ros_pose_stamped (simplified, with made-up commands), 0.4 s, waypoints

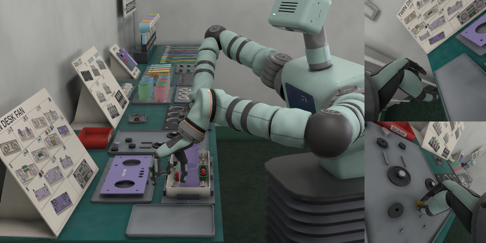R 395 -371 22, 0 0 -100, 26 -97 0, 2, tips 13 28 104, 13 49 106, 6 36 58. L 569 219 132, 0 0 -100, -100 0 0, 36, tips 13 -6 104, 13 -73 105, 5 -36 62. Base. Camera 781 1331 618, -21 -93 -29, -98 22 -1
right_pose: {position: {x: 0.3946, y: -0.3708, z: 0.0217}, orientation: {x: -0.992, y: -0.129, z: 0.002, w: 0.001}}
right_gripper: {position: 0.0017}
right_thumb: {thumb_x: 0.0129, thumb_y: 0.0282, thumb_z: 0.1043}
right_index: {index_x: 0.0132, index_y: 0.0486, index_z: 0.1056}
right_middle: {middle_x: 0.0058, middle_y: 0.0364, middle_z: 0.0575}
left_pose: {position: {x: 0.5692, y: 0.2188, z: 0.1323}, orientation: {x: 0.706, y: -0.708, z: -0.001, w: 0.000}}
left_gripper: {position: 0.0361}
left_thumb: {thumb_x: 0.0129, thumb_y: -0.0060, thumb_z: 0.1042}
left_index: {index_x: 0.0131, index_y: -0.0729, index_z: 0.1049}
left_middle: {middle_x: 0.0052, middle_y: -0.0364, middle_z: 0.0624}
base: {forward: 0.0000, left: 0.0000, turn_left: 0.000}

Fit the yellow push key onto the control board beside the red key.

right_pose: {position: {x: 0.3952, y: -0.3644, z: 0.0566}, orientation: {x: -0.991, y: -0.134, z: -0.001, w: 0.002}}
right_gripper: {position: 0.0000}
right_thumb: {thumb_x: 0.0138, thumb_y: 0.0351, thumb_z: 0.1027}
right_index: {index_x: 0.0142, index_y: 0.0419, index_z: 0.1036}
right_middle: {middle_x: 0.0058, middle_y: 0.0364, middle_z: 0.0558}
left_gripper: {position: 0.0362}
left_thumb: {thumb_x: 0.0130, thumb_y: -0.0058, thumb_z: 0.1042}
left_index: {index_x: 0.0132, index_y: -0.0731, index_z: 0.1049}
left_middle: {middle_x: 0.0051, middle_y: -0.0366, middle_z: 0.0616}
